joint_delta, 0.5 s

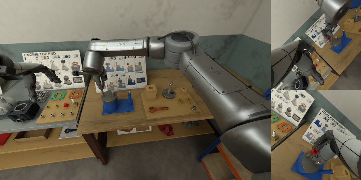R joints 95 24 -83 75 -118 73 -101, 690 85 199, 1 1 -100, 100 -6 0, 17, tips 16 33 134, 26 66 135, 6 65 135, -11 46 60. L joints 54 83 -36 137 74 -73 50, 549 272 324, 0 0 -100, -94 34 0, 104, tips 9 10 133, 25 -112 135, 6 -113 135, -11 -113 131. Torso joints 705. Base. Camera 139 -13 631, 73 -15 -66, -19 -98 0

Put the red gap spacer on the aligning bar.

R481495489505475480523485t499513496i499492498m500494497r500499501 B500500500
